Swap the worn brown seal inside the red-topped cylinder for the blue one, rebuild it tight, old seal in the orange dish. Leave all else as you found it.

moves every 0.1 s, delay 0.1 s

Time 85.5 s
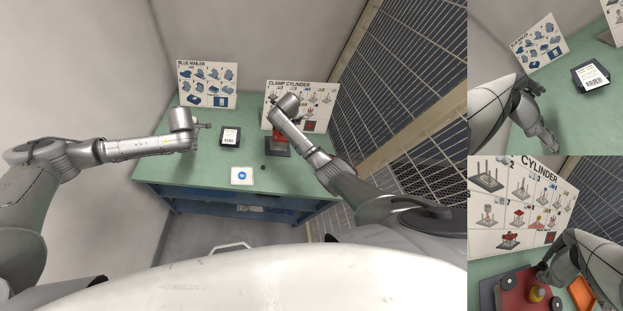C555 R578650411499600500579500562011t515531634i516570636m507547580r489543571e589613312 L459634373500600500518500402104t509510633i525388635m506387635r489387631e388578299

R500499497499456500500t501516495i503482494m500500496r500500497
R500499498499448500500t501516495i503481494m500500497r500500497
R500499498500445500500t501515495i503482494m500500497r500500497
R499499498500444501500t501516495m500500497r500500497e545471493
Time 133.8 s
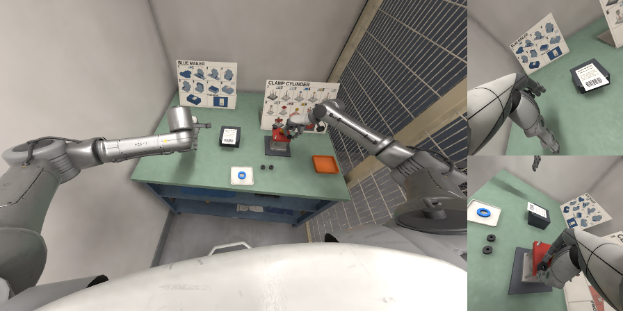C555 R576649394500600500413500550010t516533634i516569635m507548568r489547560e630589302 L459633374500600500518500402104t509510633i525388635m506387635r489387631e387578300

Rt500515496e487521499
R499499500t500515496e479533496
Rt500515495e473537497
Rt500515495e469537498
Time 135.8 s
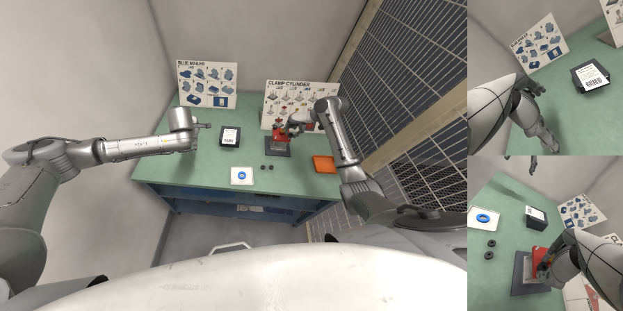C555 R575644389500600500416500554011t516532634i517569635m507548568r489547560e605617296 L459633374500600500518500402104t509510633i525388635m506387635r489387631e387578300

R488506469500517500500t499510497i501490497
R488511472500518500500t499511497i501488497
R489514475500519500500t500513496i502487496
R491516478500519500500t500515495i503485495
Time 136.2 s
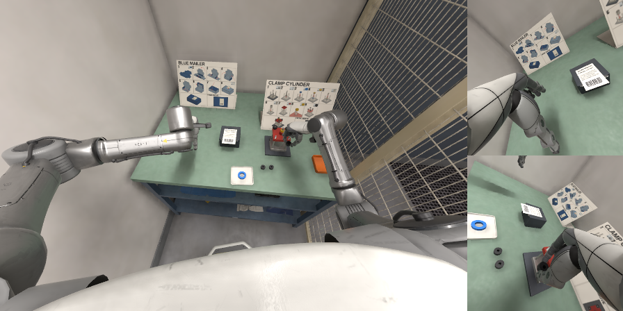C555 R570647378500600500432500574010t516532634i516569635m507548567r489547560e602627282 L458633374500600500518500402104t509510633i525388635m506387635r489387631e387578300

R492517481500519500500t500515495
R493519483500519500500t500515495
R494521485500519500500t500515495
R495523487500519499500t500515496e467514478
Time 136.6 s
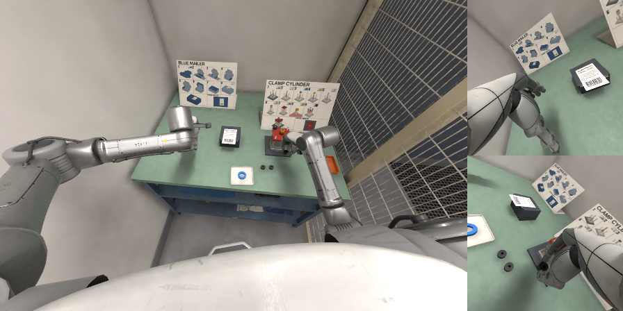C555 R568655370499600500456500590009t516533633i518568635m507548568r489547560e593635269 L459633374500600500518500402104t509510633i525388635m506387635r489387631e387578300

R495526488500520499500t500515496
R495529490500519499500t500515496e474509480
R496532492500518499500t500515495i501486495e490504482
R498533494500515499500t500515495e500501487
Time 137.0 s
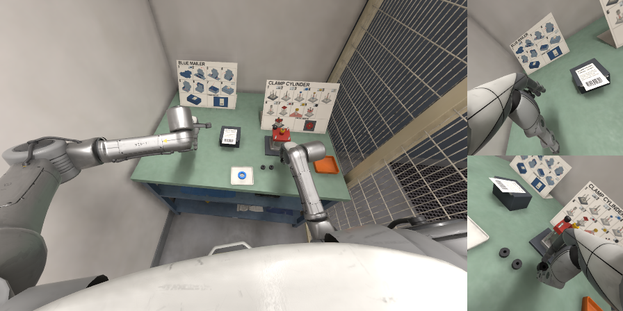C555 R566667366500600500483500599009t516533634i518568635m507548568r489547560e581640259 L459633374500600500518500402104t509510633i525388635m506387635r489387631e388578300

R499530496500511500500t500515495e505500491
R500524498501506500500t500515496e507499496
R500517499t500515496e508499498
R500510499t500512497i502488497e506499501
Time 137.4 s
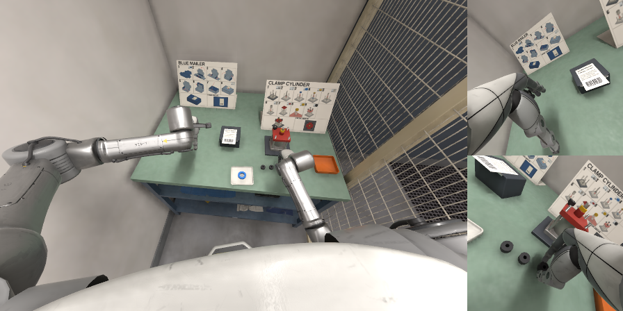C555 R566679365500600500497500600009t516533633i517568635m507548568r489547560e582640254 L459634374500600500518500402104t509510633i525388635m506387635r489387631e387578300

R500503499500500500500t500507498i501493498e503499502
Rt499506499i500495499
Rt499507498i500493498
Rt499506499i500494499
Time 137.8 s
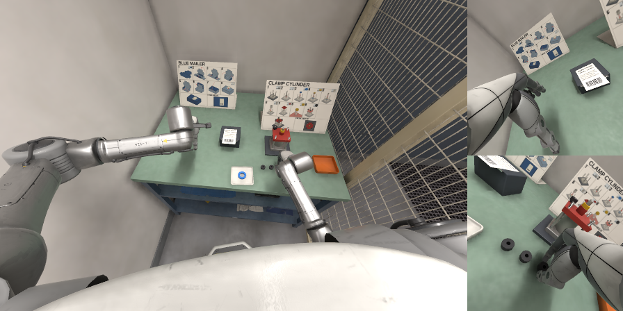C555 R566680365500600500497500600010t516532634i517569635m507548568r489547560e584640254 L459633374500600500518500402104t509510633i525388635m506387635r489387631e388578300

Rt499506499m500500501r500499501
Rt499506498
Rt499507498i501493498
R500500499t499506498i501494498
Rt500503499i501497499
Rt500500501i500500501
Rt500499500i500501500
hold
Rt500499500i500501500
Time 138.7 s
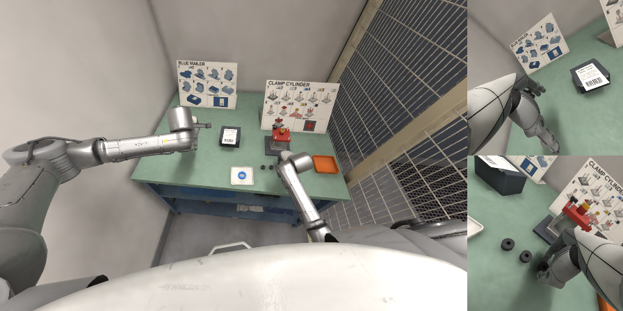C555 R566680365500600500497500600012t515531634i517571636m507548568r489546561e584640254 L459634374500600500518500402104t509510633i525388635m506387635r489387631e388578300

Rt500498500i500502500
Rt500497500i500503500
Rm500500502r500499504
Rm500498507r500498506
Rm500498508r500498507
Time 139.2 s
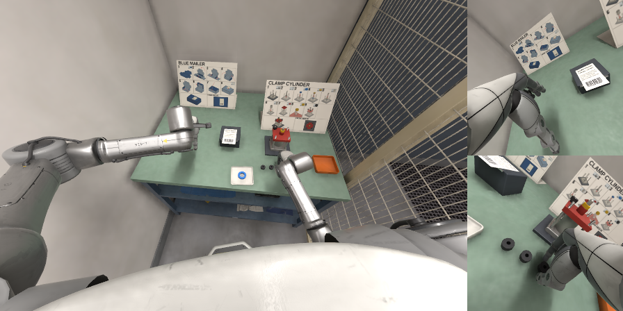C555 R566680365500600500497500600017t515528634i517574635m507548570r489545564e584640254 L459633374500600500518500402104t509510633i525388635m506387635r489387631e388578300

Rm500498505r500499505
R500498499m500499503r500500504
Rm500500502r500500502
Rm500500502
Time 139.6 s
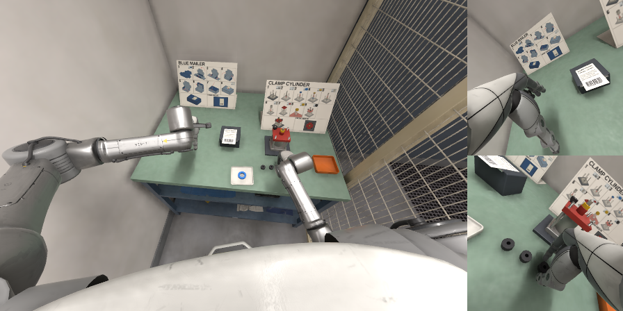C555 R566680364500600500497500600016t515528634i517574636m507545577r489544570e584640254 L459634374500600500518500402104t509510633i525388635m506387635r489387631e388578300

R500494499m500501502
R500485499500501500500
R500472501500504500500
R500461502500508500500m500501501
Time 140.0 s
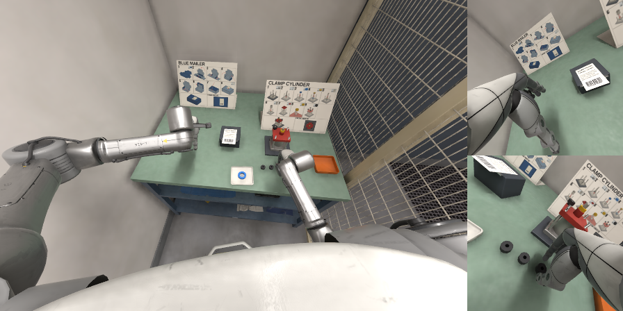C555 R566674365500600500500500600016t515528634i517574636m507546579r489544571e584640255 L459633374500600500518500402104t509510633i525388635m506387635r489387631e387578300

R499453505500512500500
R498451508500516500500e493498530
R497453513500519500500e496495538
R498459516500520499500e488494542
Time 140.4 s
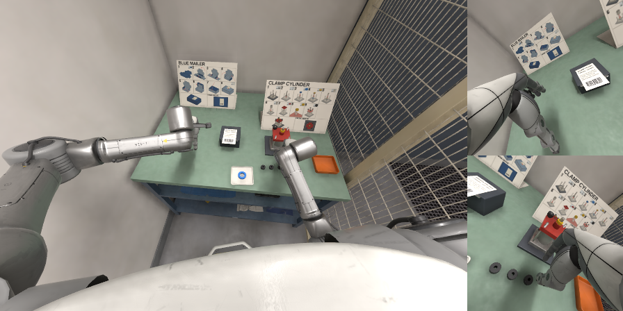C555 R565657368500600500518500598016t515528634i517574636m507547580r489544571e581640262 L459633374500600500518500402104t509510633i525388635m506387635r489387631e388578300

R498464520499520499500e488491545
R497468523499520500500e493487547
R497472526500519500500e489485547
R497476529500519499500
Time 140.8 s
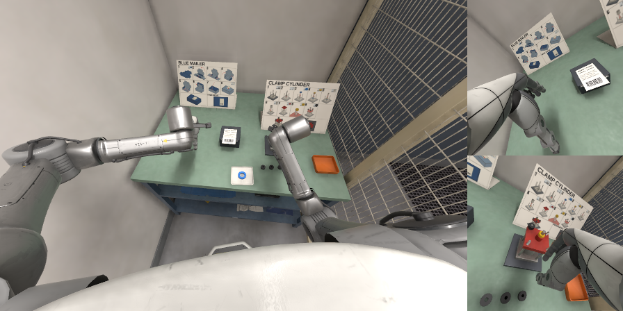C555 R564643377500600500546500589017t515528634i517574636m507547580r489544571e577637279 L459633374500600500518500402104t509510633i525388635m506387635r489387631e388578300

R496481533500519499500
R495486536500520500500
R496492540500520500500
R495498543500519499500
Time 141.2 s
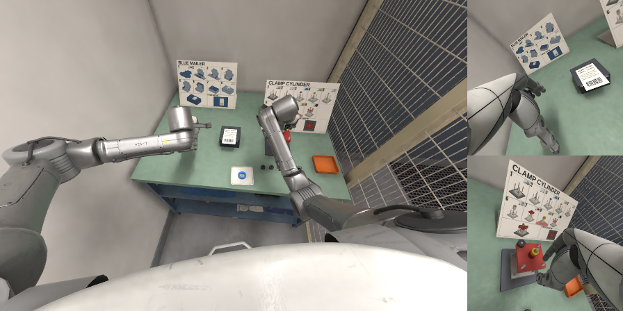C555 R562636391499600499569501572017t515528634i517574636m507547580r489544571e567629297 L459633374500600500518500402104t509510633i525388635m506387635r489387631e388578300

R495505544501517499500
R495511542501514499500e485472535
R497515532501510500500
R499515518502506500500
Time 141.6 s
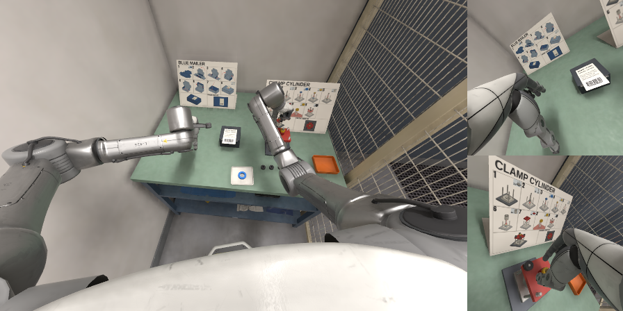C555 R560639409500600498584501554017t515528634i517574636m507547580r489544571e559618313 L459633373500600500518500402104t509510633i525388635m506387635r489387631e388578300

R500511507502503500500
R500504501
hold
hold
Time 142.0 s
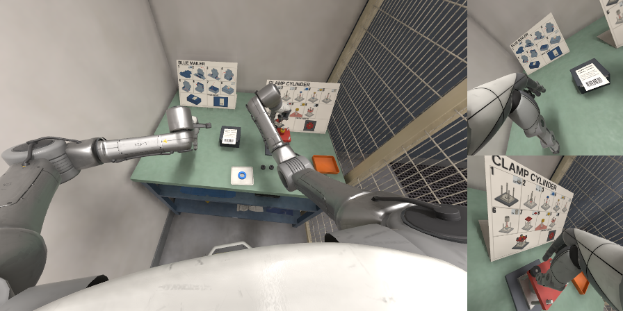C555 R560643413500600500586500550017t515528634i517574636m507547580r489544571e557615316 L459633373500600500518500402104t509510633i525388635m506387635r489387631e388578300

hold
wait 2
R501499499
R502500499
hold
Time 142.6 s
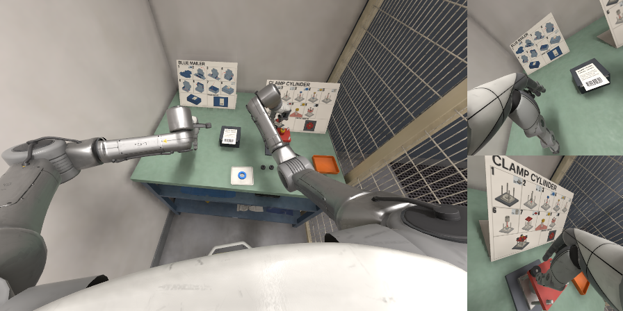C555 R560643413500600500586500550017t515528634i517574636m507547580r489544571e557615316 L459633373500600500518500402104t509510633i525388635m506387635r489387631e388578300

hold
hold
R500506498
R500514497i500498500
R500518498t501503501i500495500
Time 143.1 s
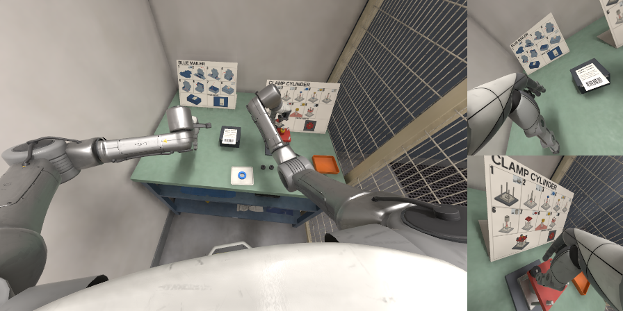C555 R560644413500600500586500550017t515528634i517574636m507547580r489544571e557616315 L459633373500600500518500402104t509510633i525388635m506387635r489387631e388578300

R500516498
R500510498t501504500i500495500
R500503498500498500500t500501500i500499500
R500500499500488500500t501508498i501491498m500500499r500500499
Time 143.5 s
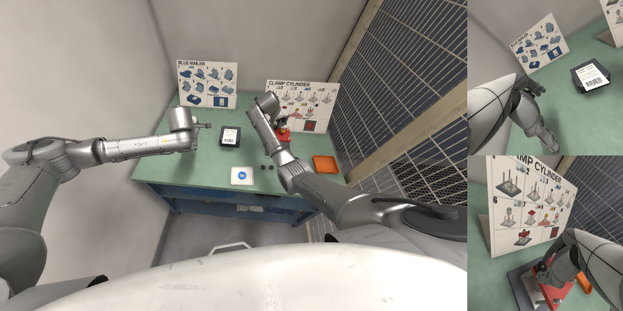C555 R560651412500600500586500550012t515531635i517570636m507547580r489544571e557617314 L459633373500600500518500402104t509510633i525388635m506387635r489387631e388578300

R500499499500476500500t501516495i502483494m500500496r500500497e524508490
R501499499500461500500t502520493i504478492r500500497
R501499498500450501500t502519494m500500497r500500497e546510482
R500499498500444501500t501520494i503479493m500500497r500500497
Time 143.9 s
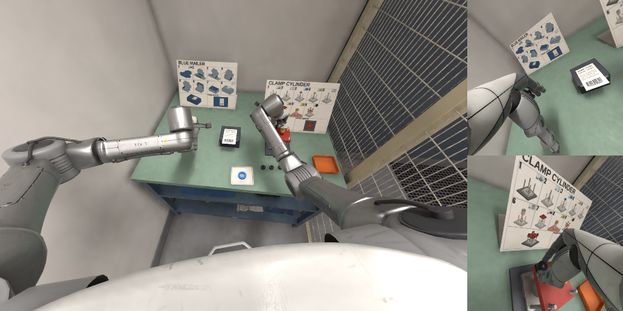C555 R560651412501600499565500576009t516533634i517568635m507547577r489544568e566621309 L459634373500600500518500402104t509510633i525388635m506387635r489387631e388578300

R500499498500443501500t502520494m500500497r500500497
R499499498500443501500t501520494m500500497r500501497
R500499498500443502500t502519494m500500497r500501497
R500499498499442502500t501519494i504478492m500500497r500501497
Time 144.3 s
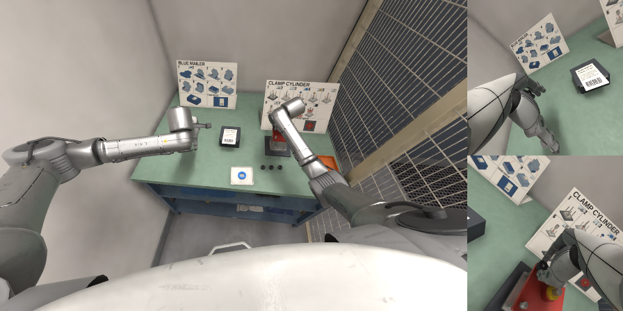C555 R560651413502600500489501599008t516534634i516569635m507547573r489544564e587620305 L459634374500600500518500402104t509510633i525388635m506387635r489387631e387578300

R500499498499445502500t501514496i503483495
R500499498500455502500t500505499i501494499m500500501r500500501
R500498498500469502500t500499500i500501500m500500502
R499499498499493502500
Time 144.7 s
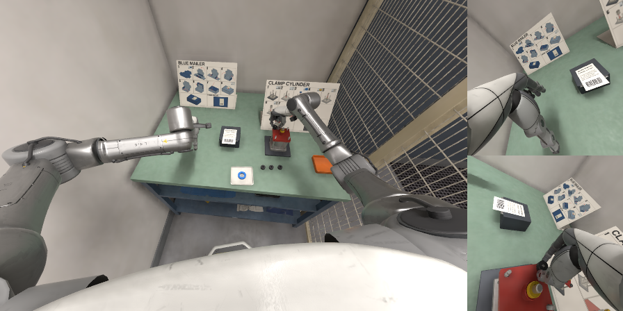C555 R560651413501600501423501563009t516533634i516570636m507547571r489545562e600607313 L458634374500600500518500402104t509510633i525388635m506387635r489387631e387578300

R500499499499517501500i500500499
R500499498500538500500t500499500i500501500
R499498498500551500500t500497500i500503500e478533479
R498498499501557500500i500503500
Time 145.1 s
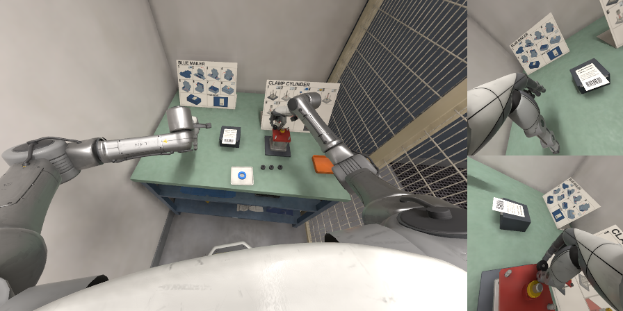C555 R560651412500600499434501575012t515532634i516572636m507547572r489545563e600609310 L459634373500600500518500402104t509510633i525388635m506387635r489387631e387578299

R498498500501557499500
R498498500501557499500m500500501r500499501
R499499500501558498500t500501500i500498500m499500508r500499508
R499499500500558498500t501504500i500495500r500499508
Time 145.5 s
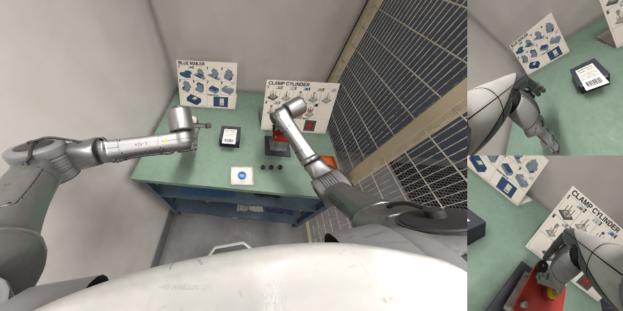C555 R560651412498600499510501599016t515529634i516575636m507547573r489545564e584621305 L459633374500600500518500402104t509510633i525388635m506387635r489387631e387578300

R499498500500556498500i500494500
R499497499500546498500t501504500i500494500
R499497499500532497500t500501499i500497499
R500498499500507498500t500509498i501490497m500500498r500500498
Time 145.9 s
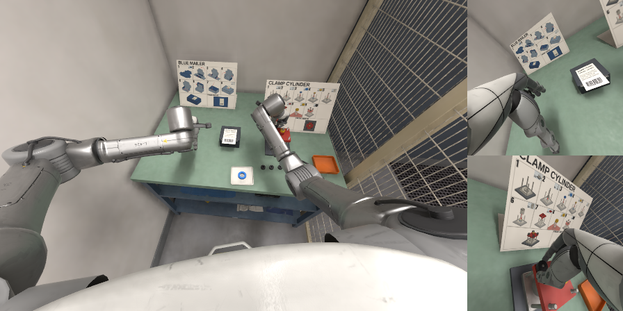C555 R560651412498600500577502564011t515531634i516571636m507547580r489544571e563619311 L459633374500600500518500402104t509510633i525388635m506387635r489387631e388578300

R500498499500483499500t502517495i503483494m500500496r500500497e515505494
R501498498500462499500t501520494i503480493r500500497
R500498499500450500500t502520494i503479493m500500497r500500497
R500498499500444501500t501520494m500500497r500500497e550502485
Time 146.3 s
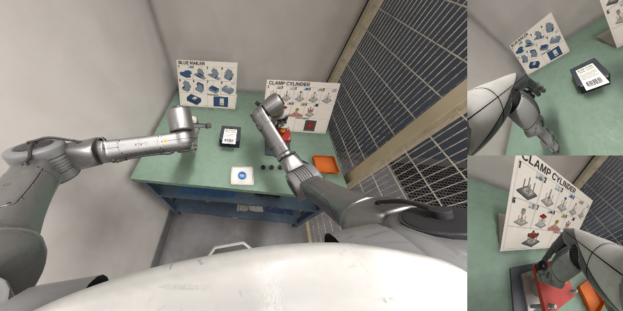C555 R560651412500600499565501576009t516533634i517569635m507547577r489544569e567621309 L459633373500600500518500402104t509510633i525388635m506387635r489387631e388577299

R500498499501443501500t501520494m500500497r500500497
R500498498501443501500t501519494m500500497r500500497
R500498498500443501500t501519494m500500497r500501497
R500499499499442502500t501519494m500500497r500501497
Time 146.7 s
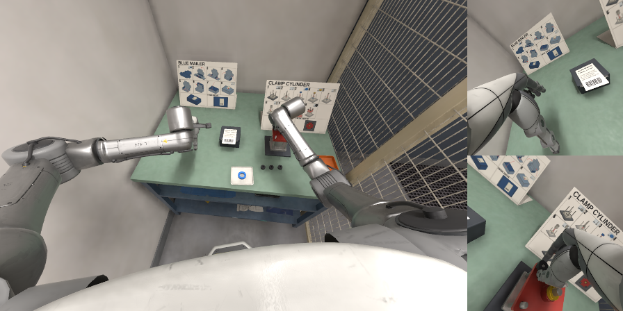C555 R560651413502600500489501599009t516534634i516570635m507548573r489544565e588620305 L459633374500600500517500402104t509510633i525388635m506387635r489387631e387578300

R500499499499445502500t501514496i503484495
R500498498500455502500t500505499i501495499m500500501r500499501
R499498498500469502500t500500499i500501500m500500502r500499502
R499498498500493502500t500499500
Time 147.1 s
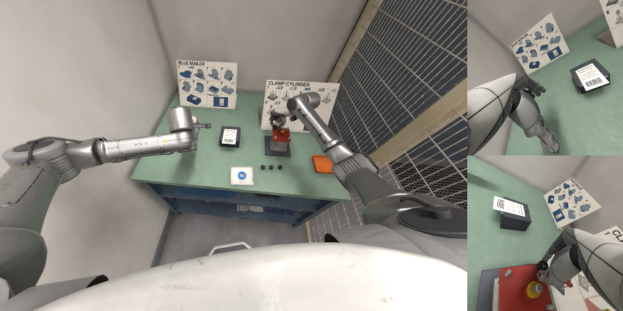C555 R560651413502600500423501563009t516533634i516570635m507548571r489544562e601606314 L458634374500600500518500402104t509510633i525388635m506387635r489387631e387578300

R499498498500518501500i500501500
R499498498500538500500e491525481
R499498499500550500500t500498500i500503500
R499498500501557500500
